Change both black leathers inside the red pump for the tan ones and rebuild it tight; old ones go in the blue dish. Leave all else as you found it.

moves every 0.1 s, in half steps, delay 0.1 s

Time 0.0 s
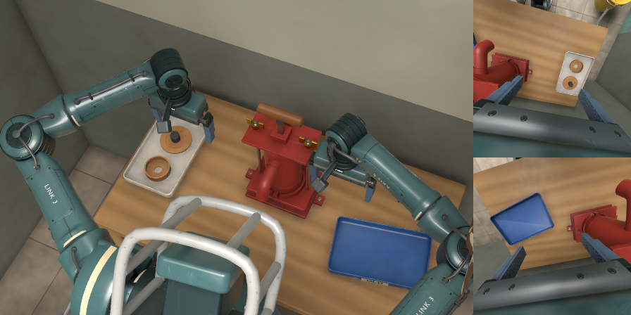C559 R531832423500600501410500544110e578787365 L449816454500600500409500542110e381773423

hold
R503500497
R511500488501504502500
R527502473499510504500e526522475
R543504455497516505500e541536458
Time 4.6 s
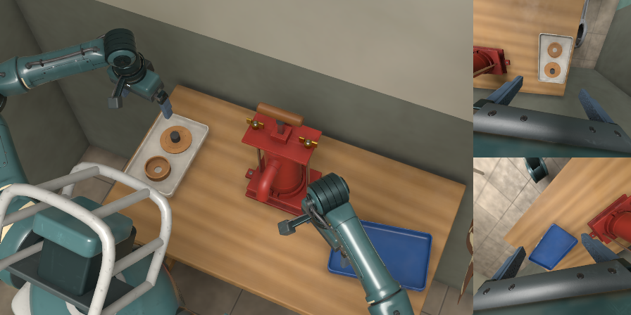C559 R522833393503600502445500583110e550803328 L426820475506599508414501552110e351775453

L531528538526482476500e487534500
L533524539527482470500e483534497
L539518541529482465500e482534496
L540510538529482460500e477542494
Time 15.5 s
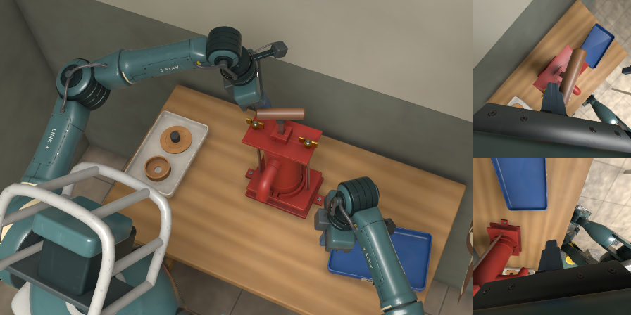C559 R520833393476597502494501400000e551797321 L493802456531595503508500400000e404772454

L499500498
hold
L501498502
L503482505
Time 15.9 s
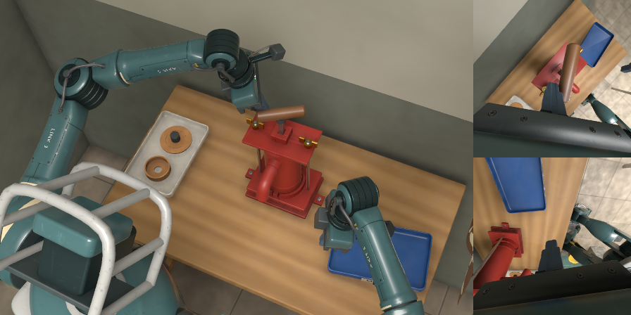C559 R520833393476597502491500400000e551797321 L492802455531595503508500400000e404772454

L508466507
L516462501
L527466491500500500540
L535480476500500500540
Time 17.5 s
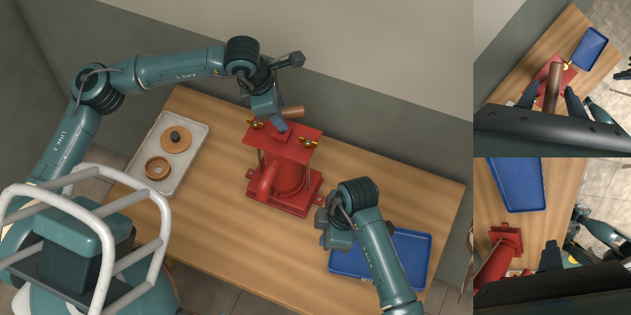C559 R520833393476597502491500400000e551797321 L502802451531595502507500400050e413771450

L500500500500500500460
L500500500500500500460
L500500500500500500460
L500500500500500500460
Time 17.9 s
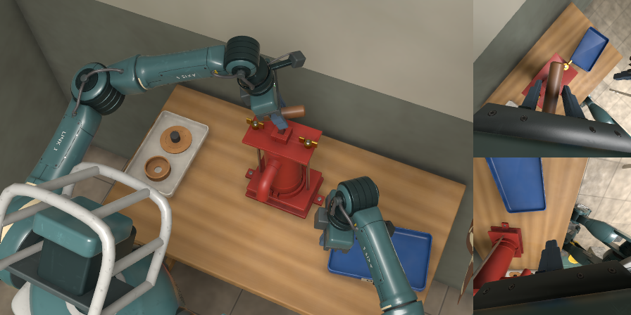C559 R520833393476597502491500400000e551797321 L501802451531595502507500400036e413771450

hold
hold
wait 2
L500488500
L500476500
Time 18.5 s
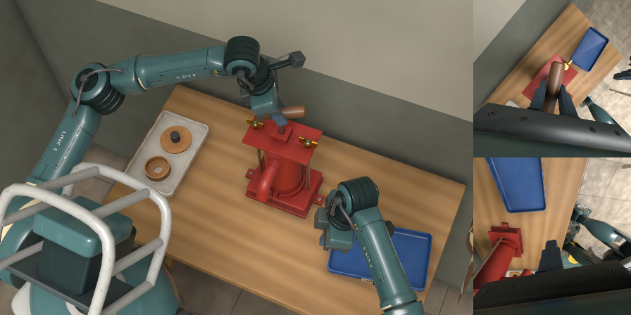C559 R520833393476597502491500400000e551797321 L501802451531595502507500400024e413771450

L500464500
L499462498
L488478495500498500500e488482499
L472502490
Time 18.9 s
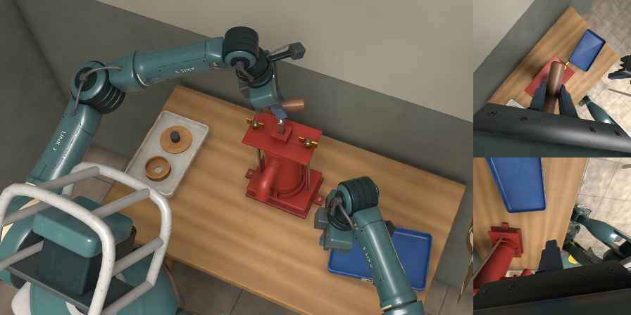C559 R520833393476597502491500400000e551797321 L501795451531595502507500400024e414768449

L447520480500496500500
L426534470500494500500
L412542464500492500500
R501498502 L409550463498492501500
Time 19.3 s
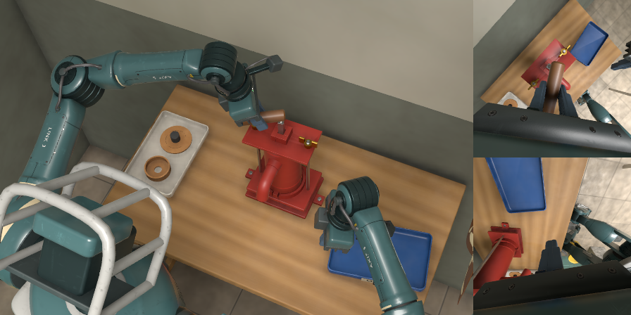C559 R520833393476597502491500400000e551797321 L489800446531595504511501401024e403769453

R500494509500502500500 L415566465498492501500
R498488521499504498500 L426580470498492501500
R497478542498506496500 L445594476499494503500
R498468562499508494500 L462602483499494503500
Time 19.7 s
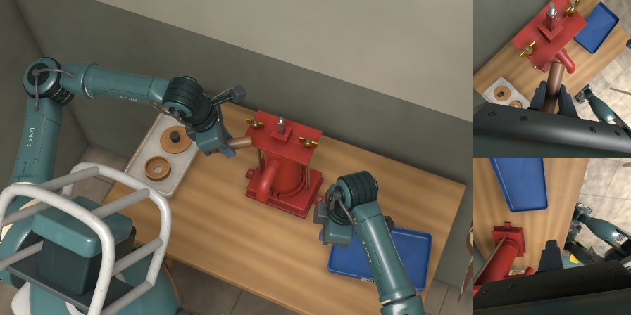C559 R520831396477597502489499401000e551796323 L472815439531595506517500401024e386775458

R498458575498512492500 L474608489498494501500
R497454582498514492500 L480608492499494498500e482546505
R497452587498514492500 L480612492500496500500e484546504
R494456584498514492500 L482608491500496500500e488550504
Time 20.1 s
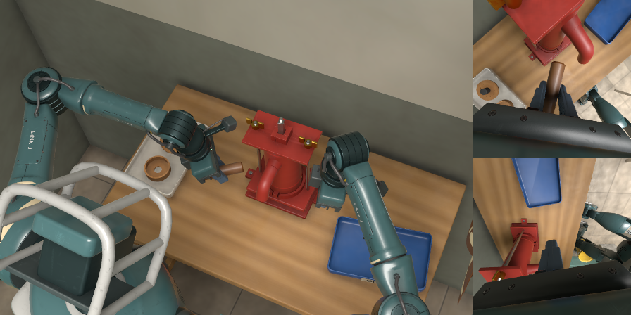C559 R519822413482598502480499402000e548791339 L467839437530595507521500402024e381786460

R482462583500514491500 L483608493500494500500e489552501
R469474581500514491500 L483608493e495550498
R461490569501512493500 L488608495500498500500
R465506554500510496500 L494602496
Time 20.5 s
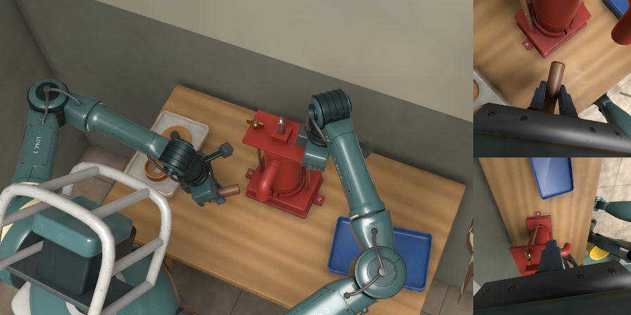C559 R514815430488599503470499405000e540785357 L463862435530595507524500403024e379796460

R482514536501506497500 L497578499
R498516523 L497554499
L500532500500498500500
R501504502 L500522500
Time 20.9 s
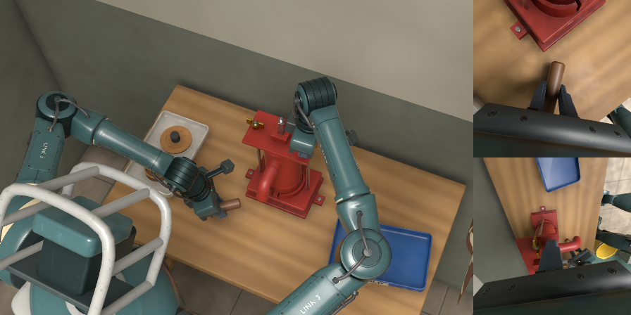C559 R511818437490599503467500406000e534784365 L463878435530595507525500403024e379806459

L500510500
hold
hold
hold
L500502500500500500526
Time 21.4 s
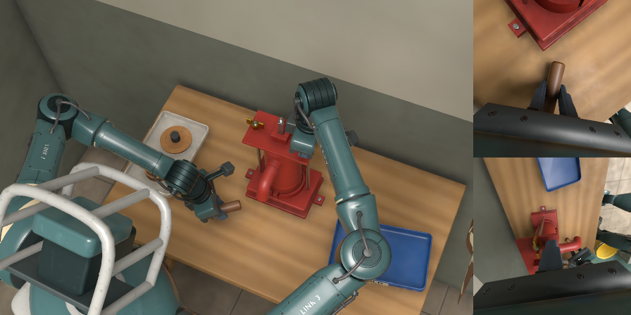C559 R511818437490599504467500406000e534784365 L463879435530595508525500403024e380807459

hold
hold
hold
hold
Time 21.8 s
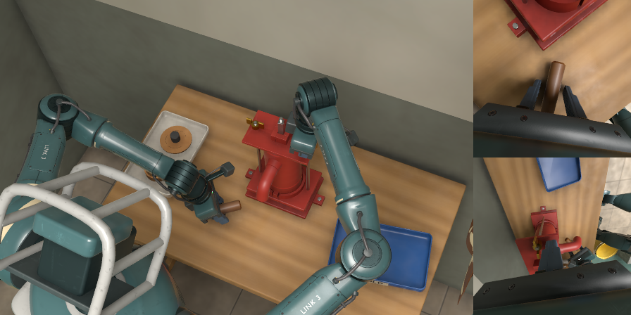C559 R511818437490599504467500406000e534784365 L463879435530595508525500403049e380807459

hold
L501496502
L500486500
L498470501
L499442503498496501500
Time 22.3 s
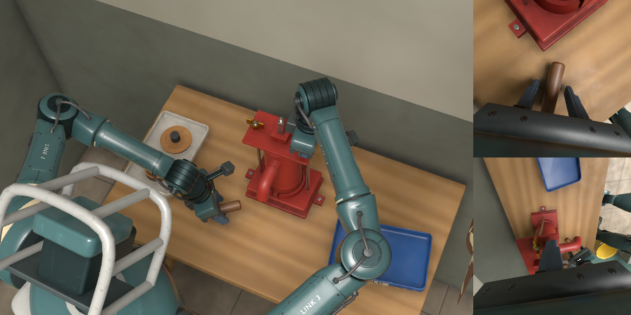C559 R511818437490599504467500406000e534784365 L463878435530595508525500403050e380807459

L502418504496490500460e496454506
L505404509489468501460
L508400516481444503460
L511406521475426504464
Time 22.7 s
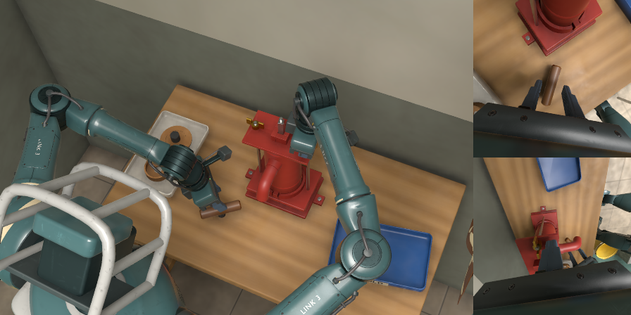C559 R511818437490599504467500406000e534784365 L463862436529595507536496407036e378799460

L514416522471416504500
Re500498500 L513420525471408506500e518462500
L513420525474408506500
L514418527477408507500
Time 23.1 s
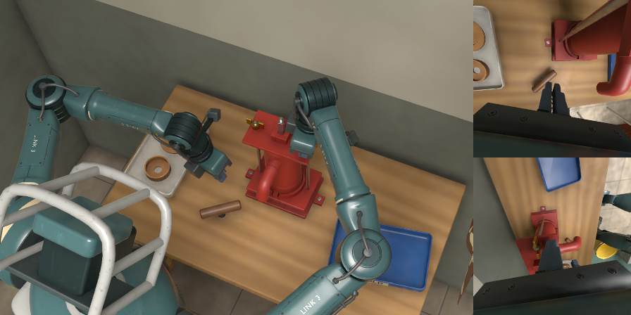C559 R511818437490599504467500406000e534784365 L466843441523597503582482445000e381791460

L513420525477408507500
L514418527477406507500
L515422524480406508500
L527438518481406512500
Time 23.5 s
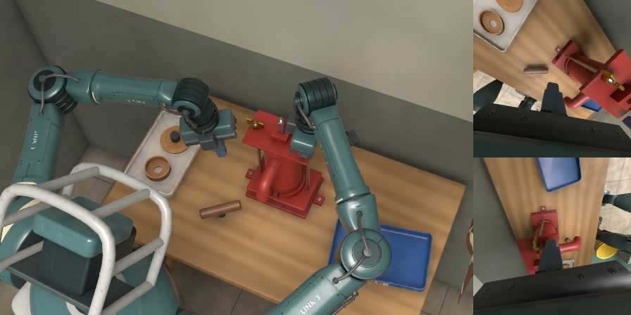C559 R511818437490599504467500406000e534784365 L468826446517599499598483513000e386783460

L541456510483410511500
L556478505486416512500
L560498503489428510500
L546512506494454505500
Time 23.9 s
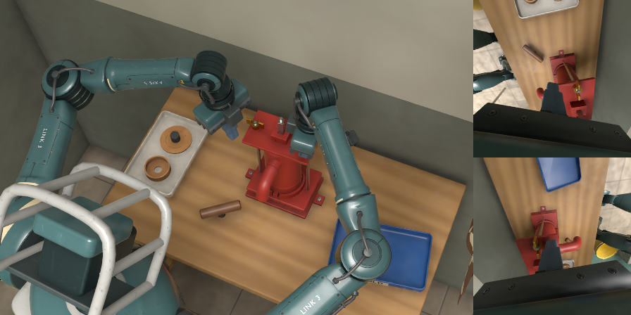C559 R511818437490599504467500406000e534784365 L476815449511599495569496572000e397777457

L524518512496480502500
L508514512500494500500
hold
hold
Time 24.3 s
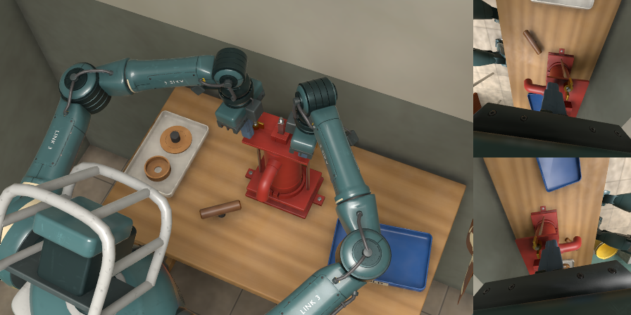C559 R511818437490599504467500406000e534784365 L483818451509599494552501586000e404777455

hold
hold
R526498502 L528500502
R548498507 L550500501
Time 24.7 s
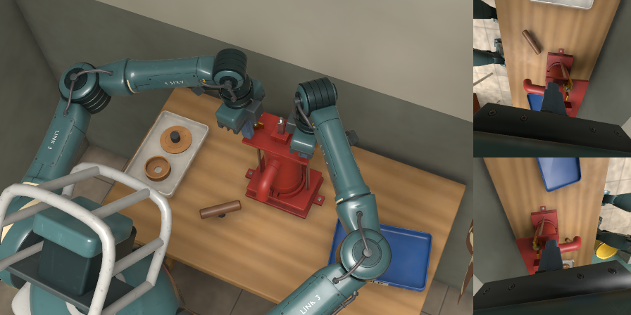C559 R512818437490599504467500406000e534784365 L483818451509599495552500586000e404777455

R545498509 L543500505
R522500511 L522500511
R507500514 L510500515
R506500515 L509500513
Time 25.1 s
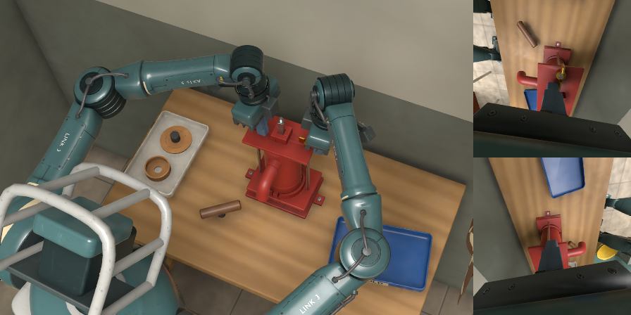C559 R519817439490599503467499406000e534784365 L491818452509599494552500585000e412777452

R508500520 L511500517
R508502525 L515500524
R510502533 L517500534
R510502537 L516500539
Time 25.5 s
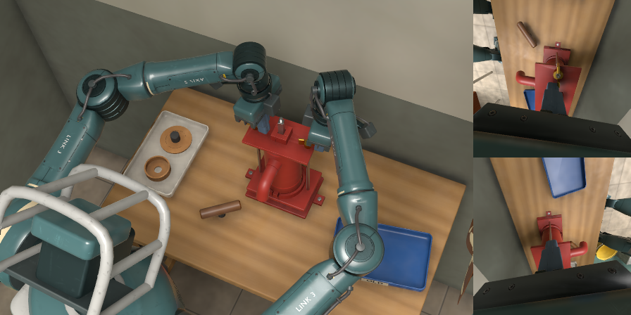C559 R520817441490599502467499405000e532783367 L492818454508599493552502585000e414777451

R501502538 L502502539
R484498535 L485500537
R464498534 L465500533
R452498525 L452500525
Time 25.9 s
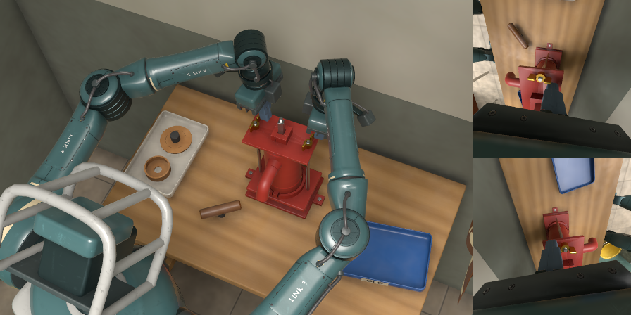C559 R519817449490599503467500406000e526782374 L492818462509599494552500585000e415777451

R448498504 L447500502
R451498483 L452498477
R467500461 L465498457
R481498449 L481498449e476490506
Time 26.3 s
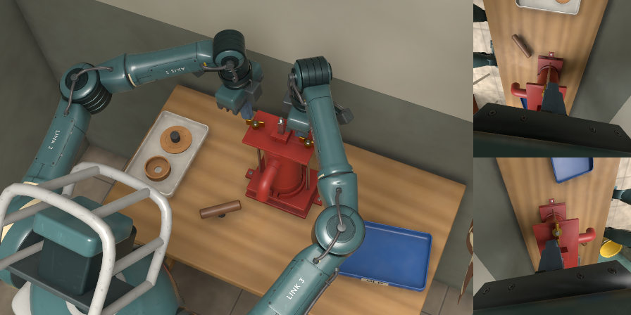C559 R509817448491599504467500406000e524782375 L482818461509599495552499586000e404778455

R504498451 L509498451
R531500459 L533498459
R549502473 L552500474
R555502485 L555500490
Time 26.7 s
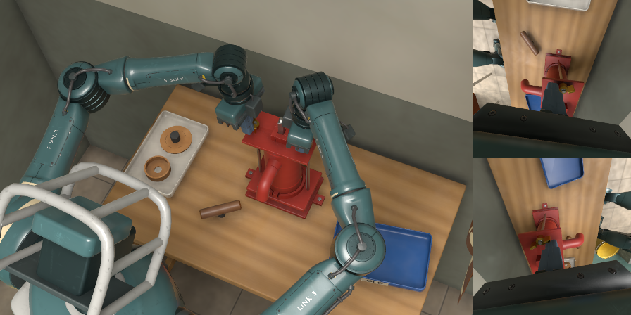C559 R511817439490599504467501406000e532783367 L484818452509599495552500586000e404776455

R550500510 L547500517
R534500536 L534500541
R516500553 L514500554
R503502555 L492500556
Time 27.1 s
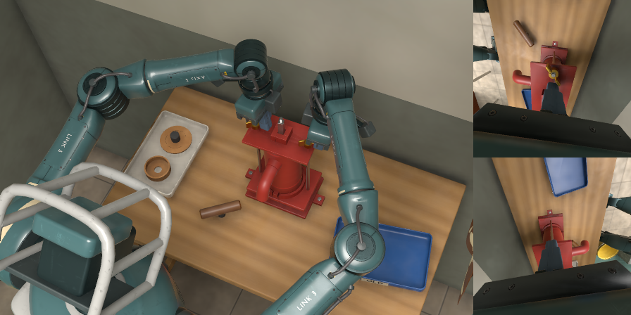C559 R520817443490599503467500406000e532783367 L493818456509599494552500585000e414776451

R477500543 L469502545
R456498532 L452500529
R447498511 L447500502
R445498490 L451500478
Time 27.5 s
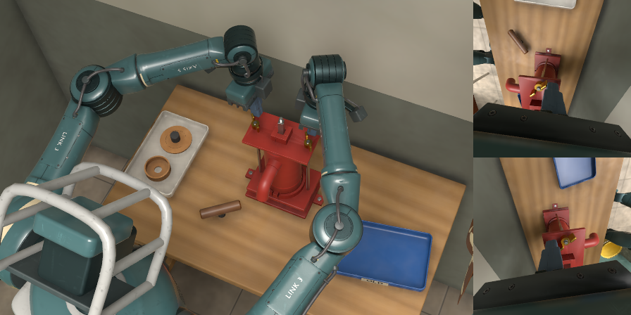C559 R515817451490599503467500406000e523781376 L486818464509599495552500586000e410777453

R460498466 L465500457
R476498454 L483498448
R499498449 L509498448
R523500452 L533498459
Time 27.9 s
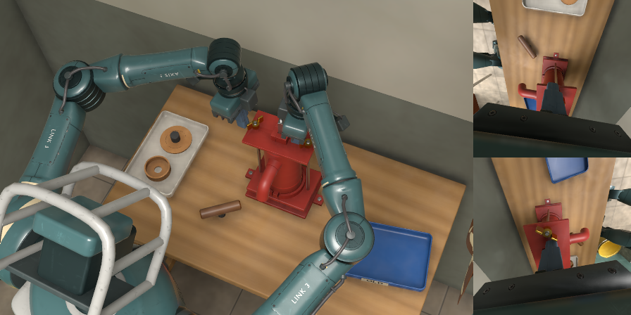C559 R507817444490599504467501406000e528782372 L480818456509599495552500586000e401776456

R543500465 L550498475
R549502477 L554500488
R535500489 L537500497
R514500497
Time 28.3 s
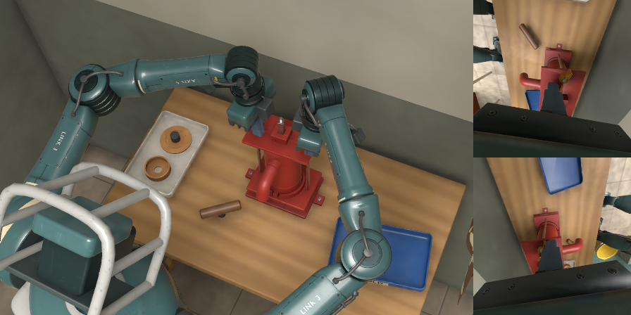C559 R516817437490599504467500406000e534783365 L490817451509599495552500585000e410776453

hold
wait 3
R499500503
L499500503
hold
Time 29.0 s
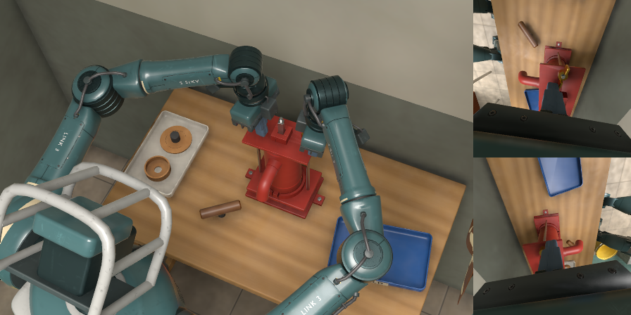C559 R516817437490599503467500406000e535783364 L490817451509599495552500585000e411776452

hold
R513500520 L512500523
R526500538 L523500545
R523500553 L511500557
R510500555 L492500554
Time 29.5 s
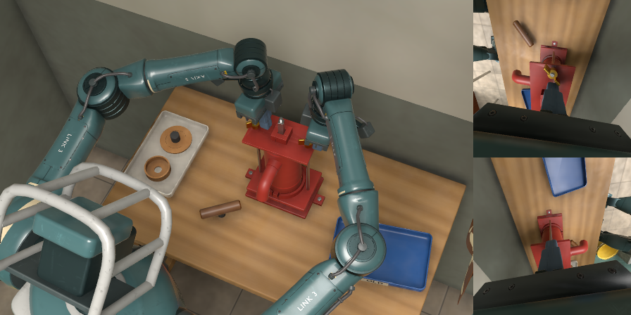C559 R519817442490599503467500406000e532783367 L493817457509599494552500585000e414776451

R483500547 L468500543
R462500535 L454500528
R449500515 L447500502
R445500499 L451500475
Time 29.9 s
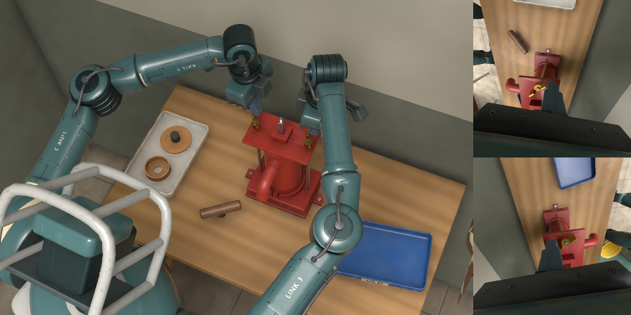C559 R516816451490599503467500406000e523781376 L486817465509599495552500586000e410776453

R456500475 L464500456
R469498457 L483500448
R491498448 L510498450
R515498450 L534498460
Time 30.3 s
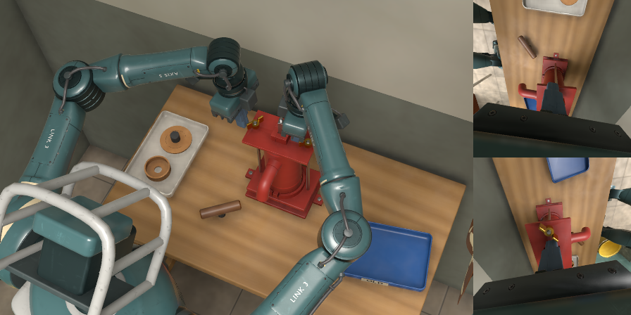C559 R507816445490599504467501406000e527782373 L480818456509599495552500586000e401776456

R538500460 L551498476
R551500476 L556500491
R552502500 L549500517
R546502524 L534500541
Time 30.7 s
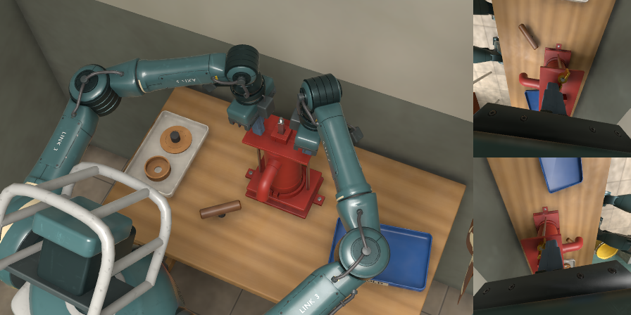C559 R515816438490599504467500406000e534783365 L490817452509599495552500585000e410776453

R530500545 L512500554
R519500551 L490502555
R491500547 L468502543
R465500538 L452500529
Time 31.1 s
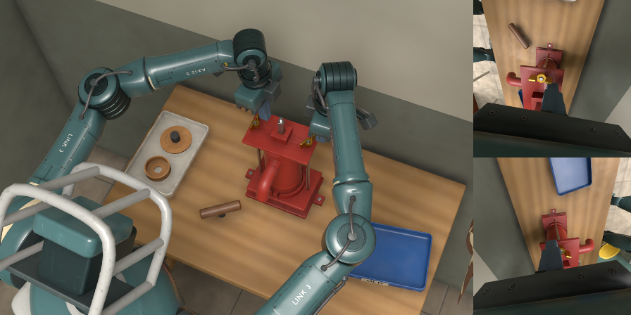C559 R521816447490599503467500406000e528782371 L491817462509599494552500585000e415776451

R449498524 L447500502
R446498508 L453498475
R452498484 L466498455
R467500461 L481498449
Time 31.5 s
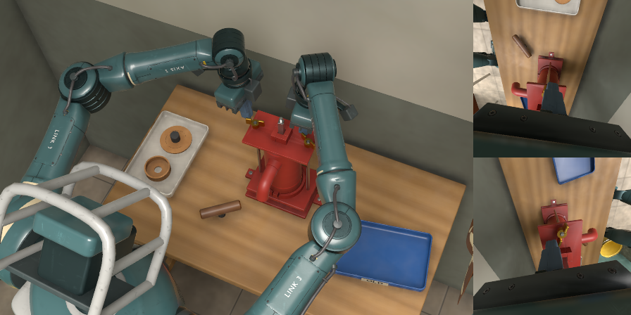C559 R511816450490599504467500406000e523781376 L481817461509599495552500586000e404776455

R487500448 L509500451
R504500446 L535500459
R530498458 L553498475
R546500472 L556498491
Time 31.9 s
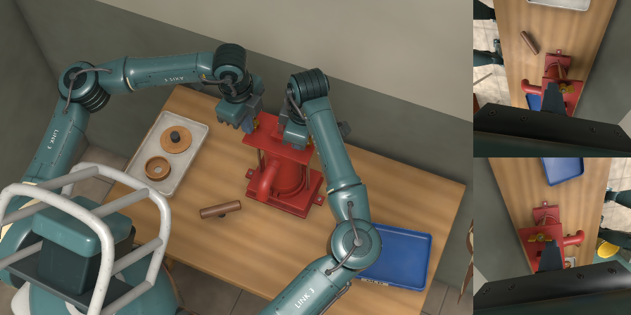C559 R509816440490599504467501406000e531783369 L484817452509599495552500586000e404776455

R554500495 L548500518
R551500517 L534500541
R536500540 L513502547
R523502549 L496502536
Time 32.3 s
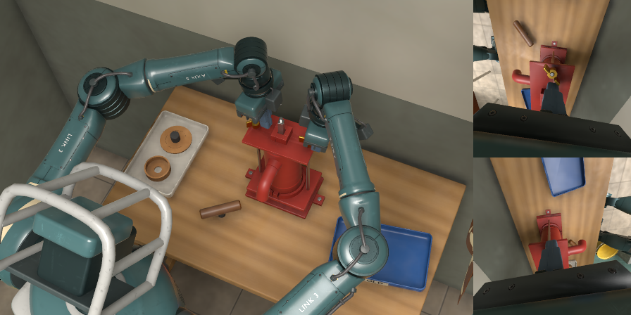C559 R519816441490599504467500406000e533783366 L493817457509599494552500585000e414776451

R501500546 L492500520
R487500536
R488500520
L500500500
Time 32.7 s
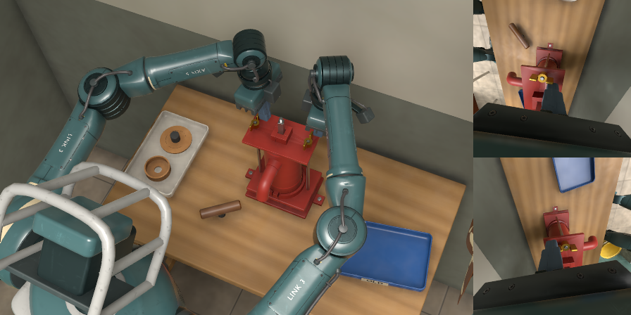C559 R519816449490599503467500406000e525781374 L492817460509599495552500585000e415776451

hold
hold
R505490497500500500540 L502490495500500500540
R507480492500500500540 L503480489500500500540
R498476487500500500540 L496476488500500500540
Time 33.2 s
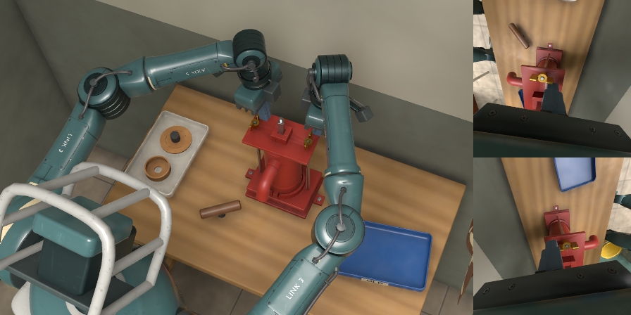C559 R519815450490599504467500406000e524780375 L492816460509599495552500585000e415776450

R487480484500500500540 L487480491500500500540
R474488484500500500539 L475490495500500500539
R469496484 L471498497
R476504488 L479504498
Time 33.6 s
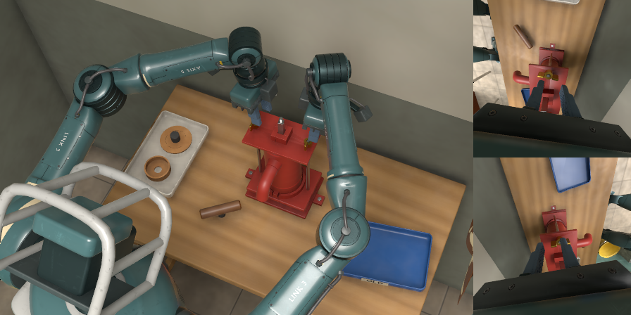C559 R517811446490599504467500406036e526779372 L490812458509599495552500585036e412774451

R488508495 L489508497
R496516497500502500500 L496516497
R499524498500504500500 L500524500
R500530500500506500500 L500530500
